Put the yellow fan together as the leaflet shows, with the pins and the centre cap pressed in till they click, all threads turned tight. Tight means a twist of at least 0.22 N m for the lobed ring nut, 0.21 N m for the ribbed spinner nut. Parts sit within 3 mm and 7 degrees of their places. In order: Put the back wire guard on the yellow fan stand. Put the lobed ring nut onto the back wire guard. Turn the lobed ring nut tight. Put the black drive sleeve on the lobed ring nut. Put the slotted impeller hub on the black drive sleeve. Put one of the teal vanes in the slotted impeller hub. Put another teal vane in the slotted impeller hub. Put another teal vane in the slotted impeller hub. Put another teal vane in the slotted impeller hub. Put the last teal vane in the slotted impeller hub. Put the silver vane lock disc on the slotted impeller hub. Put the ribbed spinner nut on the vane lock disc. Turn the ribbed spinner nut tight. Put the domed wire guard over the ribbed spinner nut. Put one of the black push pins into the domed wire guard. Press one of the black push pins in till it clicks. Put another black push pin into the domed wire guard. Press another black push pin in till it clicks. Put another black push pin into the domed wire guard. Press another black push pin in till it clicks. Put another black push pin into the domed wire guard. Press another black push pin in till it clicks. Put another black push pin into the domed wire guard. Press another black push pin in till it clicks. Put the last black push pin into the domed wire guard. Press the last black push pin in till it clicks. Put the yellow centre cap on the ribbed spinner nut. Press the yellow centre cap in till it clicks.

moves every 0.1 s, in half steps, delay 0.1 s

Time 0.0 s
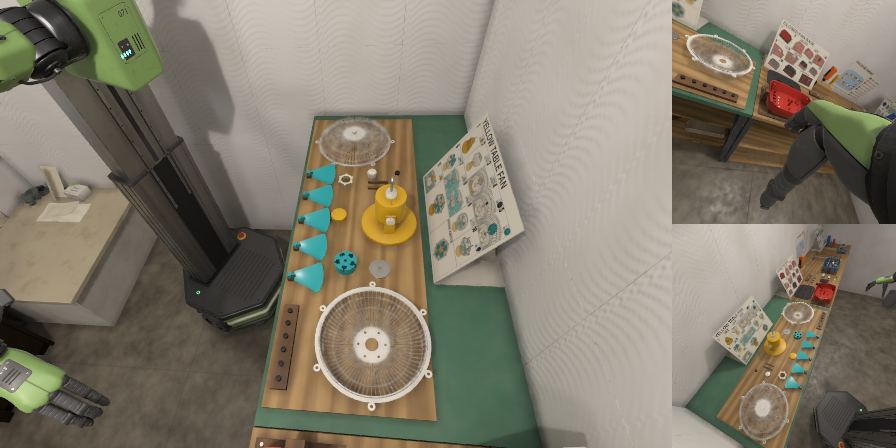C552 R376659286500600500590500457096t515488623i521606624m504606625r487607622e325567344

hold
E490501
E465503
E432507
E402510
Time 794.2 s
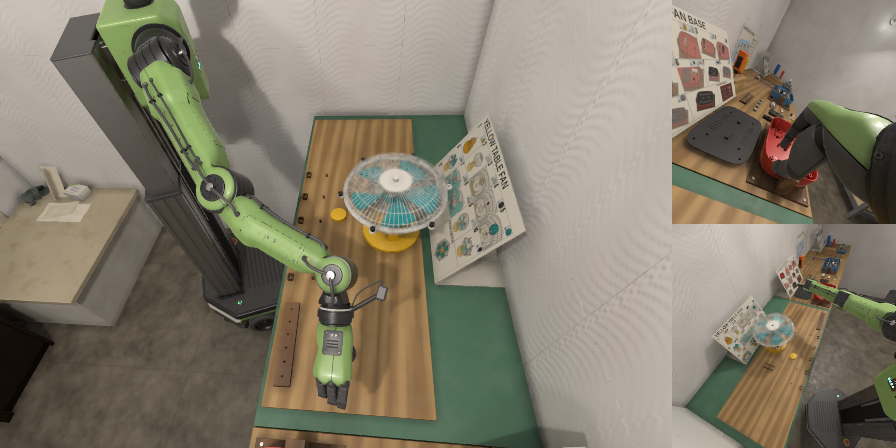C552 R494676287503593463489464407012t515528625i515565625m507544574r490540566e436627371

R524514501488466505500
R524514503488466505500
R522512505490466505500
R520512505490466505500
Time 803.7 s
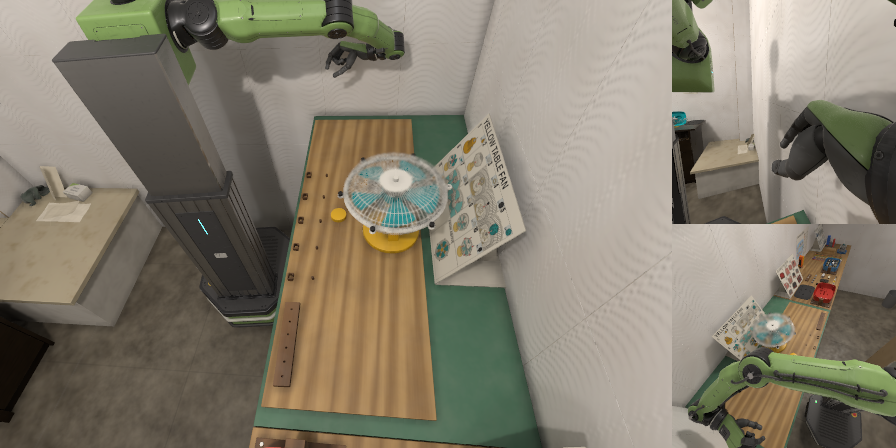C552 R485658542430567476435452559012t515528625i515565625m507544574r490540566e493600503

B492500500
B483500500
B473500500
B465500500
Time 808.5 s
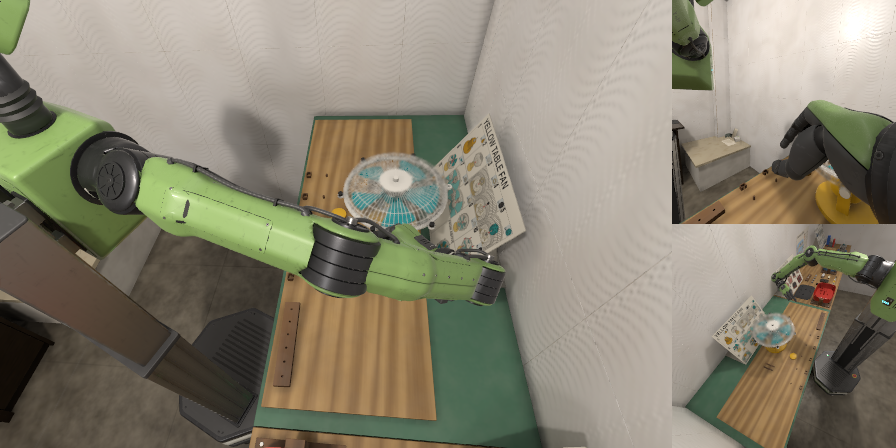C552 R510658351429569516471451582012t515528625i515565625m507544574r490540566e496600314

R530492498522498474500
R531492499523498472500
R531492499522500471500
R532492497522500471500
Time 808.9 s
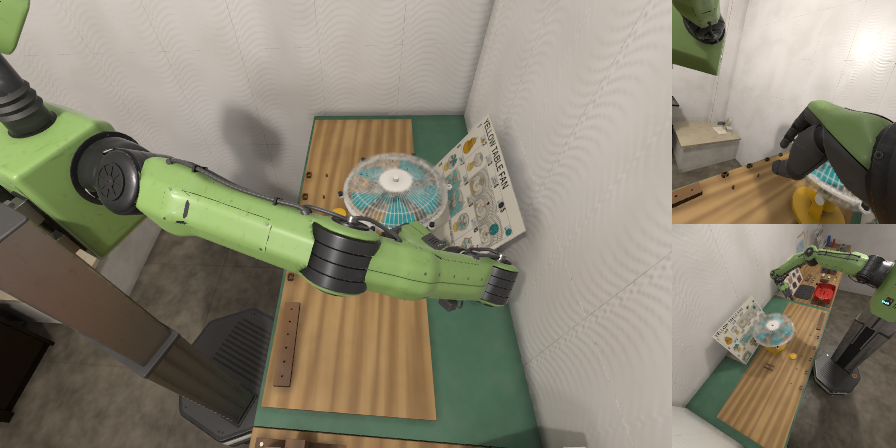C552 R517657351443578527460445573012t515528625i515565625m507544574r490540566e496600314

R531492496520498472500
R530492498519498471500
R530492498520498470500
R530492498520498470500
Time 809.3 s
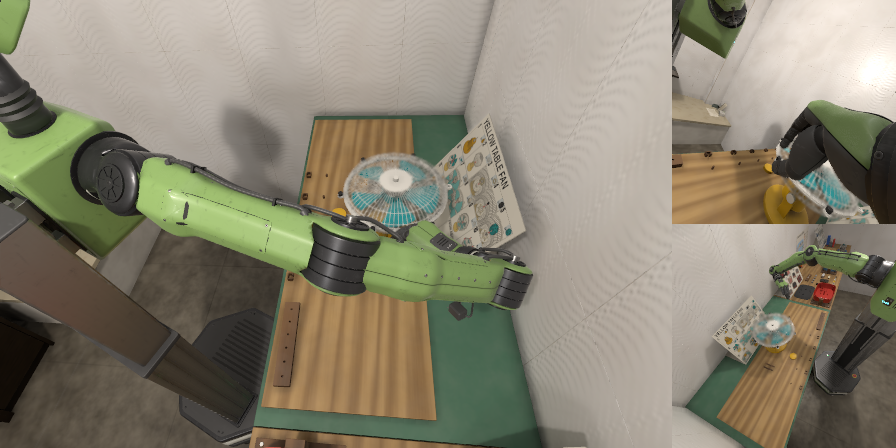C552 R524656351458582538449444566012t515528625i515565625m507544574r490540566e496600314

R531494496520498470500
R531494496519500468500
R531492496517500470500
R530492495517498470500
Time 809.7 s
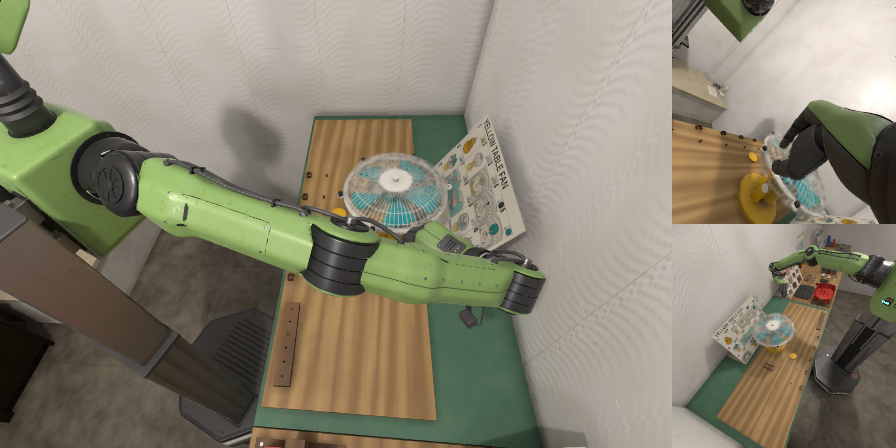C552 R531654351476583550436448556012t515528625i515565625m507544574r490540566e496600314

R528494496516498468500
R530494498516500468500
R531492496516500468500
R530492495517500467500
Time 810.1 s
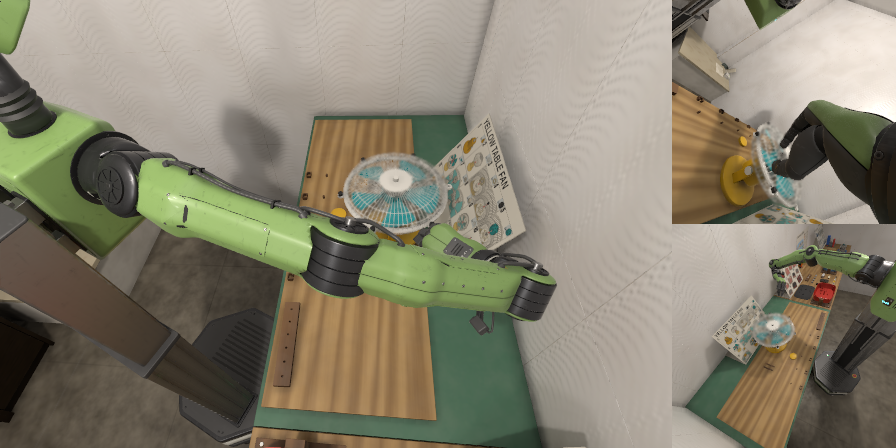C552 R539652351497579561423458549012t515528625i515565625m507544574r490540566e496600314

R530492495516498465500
R530494495514498467500
R530492495512500467500
R530492495512500467500
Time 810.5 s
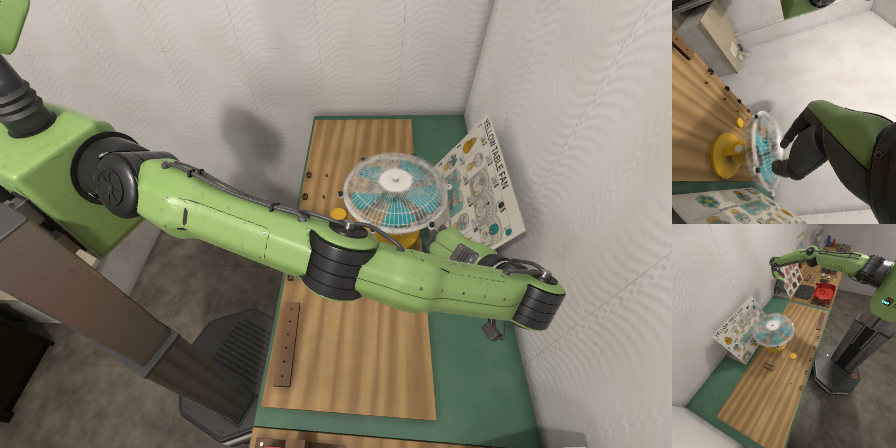C552 R545651350512571570415471544012t515528625i515565625m507544574r490540566e495601313

R530492495513500466500
R530494495513500466500
R530492495510500466500
R530492495510500466500
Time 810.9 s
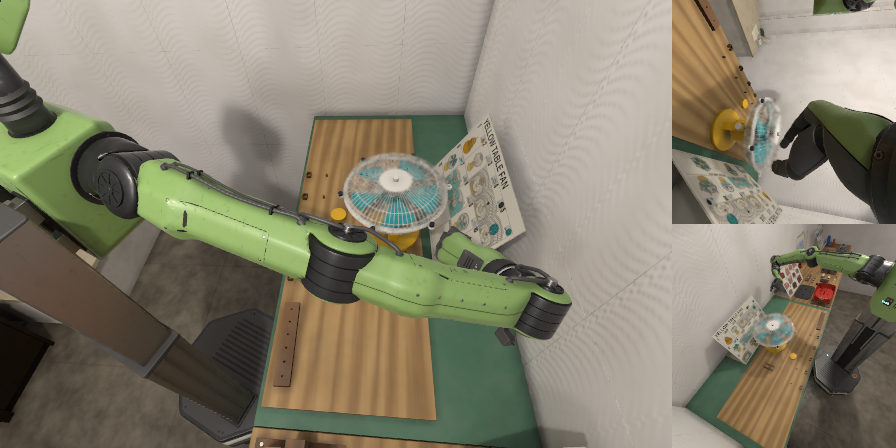C552 R553648349530557577410491542012t515528625i515565625m507544574r490540566e495602313

R530492495510500466500
R528492493509500464500
R529492492507502466500
R529494492506502464500
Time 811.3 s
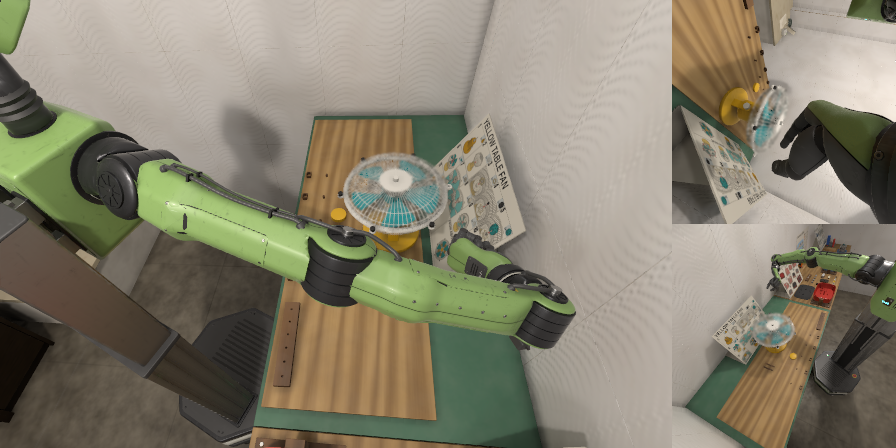C552 R560646348543542580410511542012t515528625i515565625m507544574r490540566e495603312

R530492495506502464500
R528492493506502464500
R528492493503502465500
R528492493503502465500
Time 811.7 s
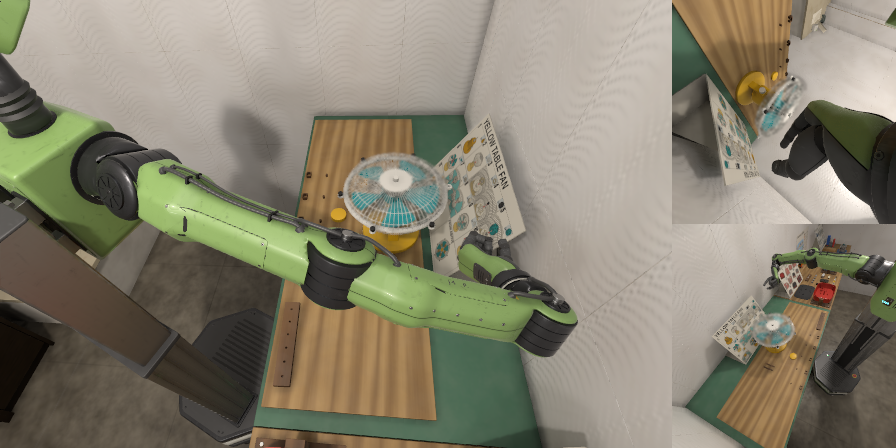C552 R566644347552527581415529544012t515528625i515565625m507544574r490540566e495604312

R528490493502502466500
R525492493502502469500
R518494495501502476500
R511496497501502484500
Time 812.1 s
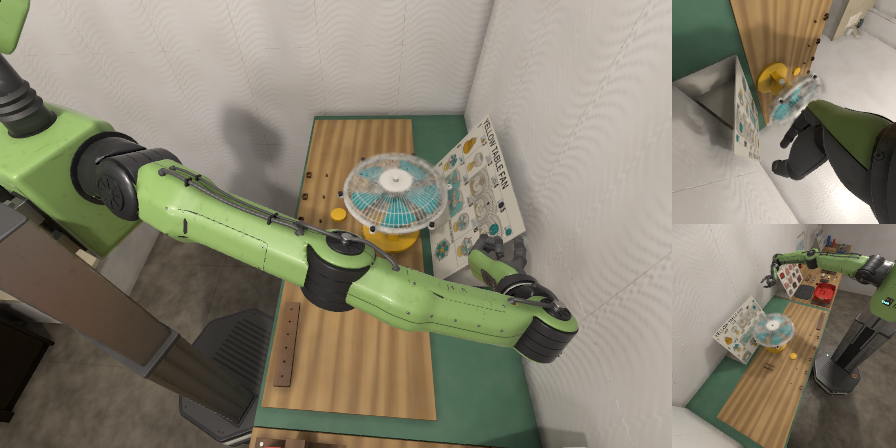C552 R573642345558510581427551546012t515528625i515565625m507544574r490540566e494605312

R506498497
hold
R500500500
R499500501500500500500
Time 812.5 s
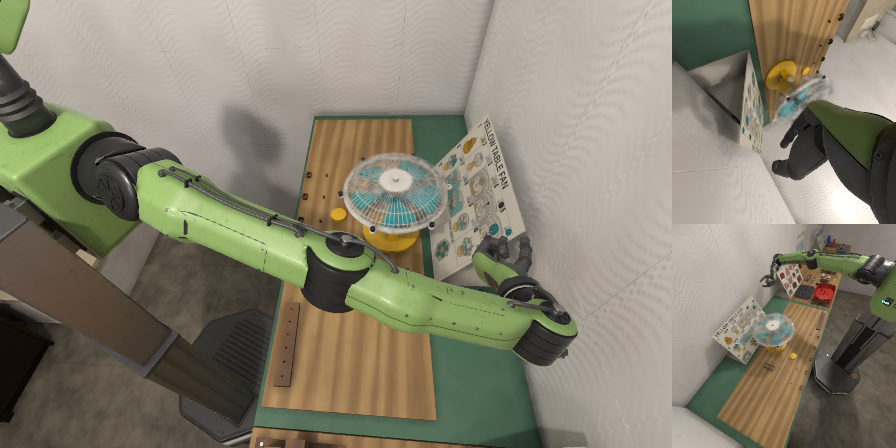C552 R574641344559505580431556547012t515528625i515565625m507544574r490540566e494606312

E502500
R500500500 E513500
E536499
E565499
E596498
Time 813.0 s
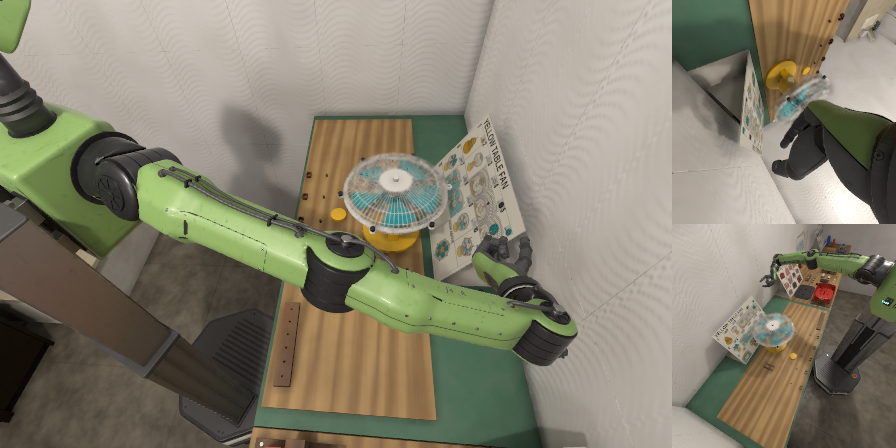C552 R575641344559505580432556547012t515528625i515565625m507544574r490540566e494606312

E623498
E644497
E659497
E666497
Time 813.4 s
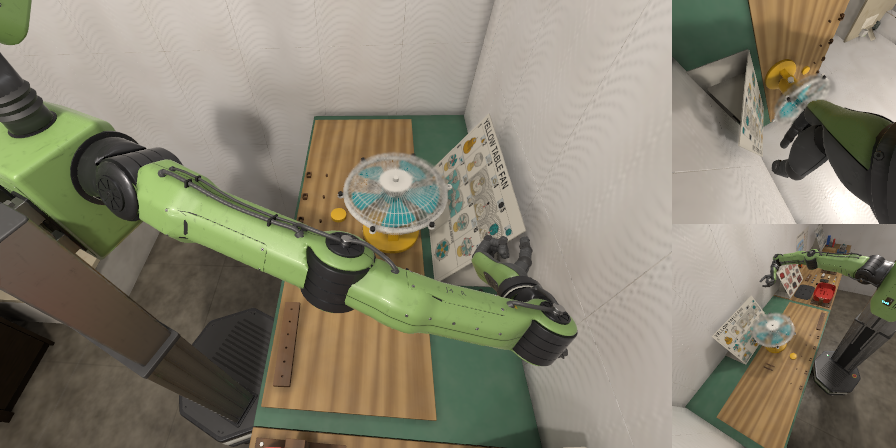C552 R575641344559505580432556547012t515528625i515565625m507544574r490540566e494606312

E665497
E655498
E639498
E615498
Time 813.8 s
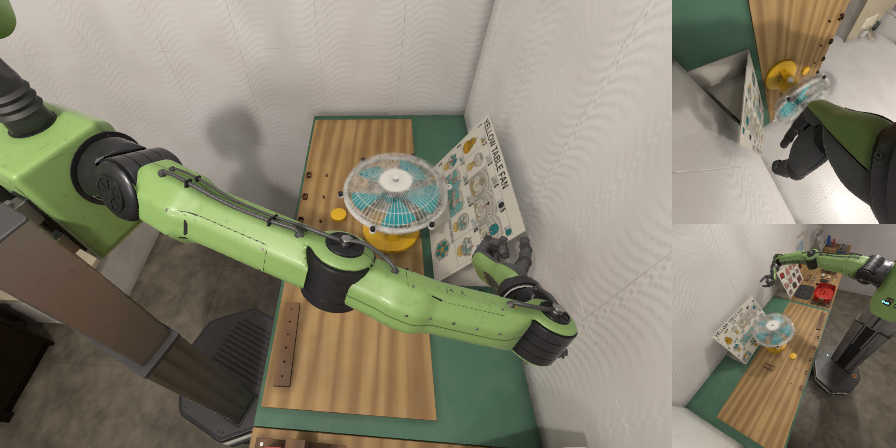C552 R575641344559505580432556547012t515528625i515565625m507544574r490540566e494606312

E586498
E553499
hold
hold
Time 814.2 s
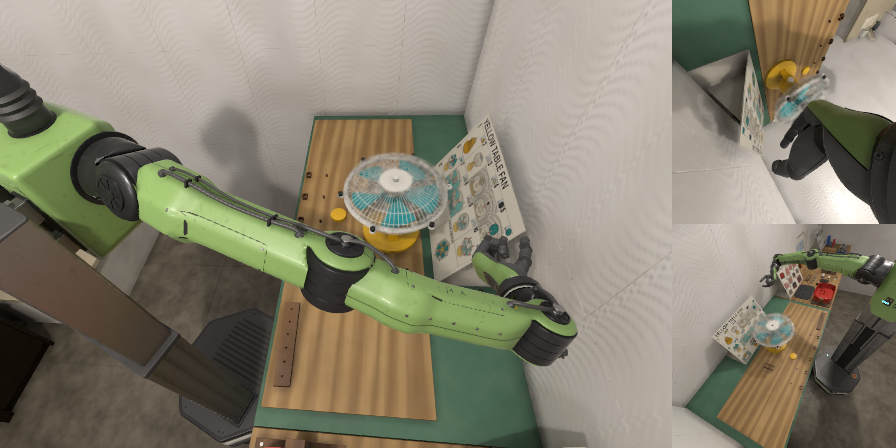C552 R575641344559505580432556547012t515528625i515565625m507544574r490540566e494606312

hold
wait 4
E493500
E478499
E457498
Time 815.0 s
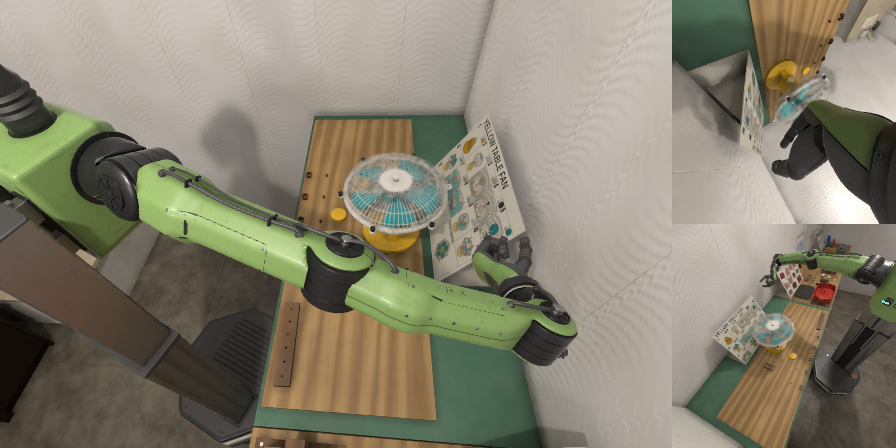C552 R575641344559505580432556547012t515528625i515565625m507544574r490540566e494606312

E433497
E409497
E387496
E367496
